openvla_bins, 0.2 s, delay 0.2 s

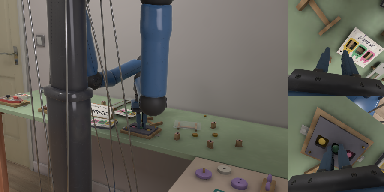R -14 140 1377, -3 97 25, -98 2 -21, 16. L -7 37 1575, -3 97 25, -98 -8 18, 32. Base. Camera 516, 3 -97 -25

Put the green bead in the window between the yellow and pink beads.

128 128 128 128 128 128 86 128 128 128 128 128 128 86 128 128 128
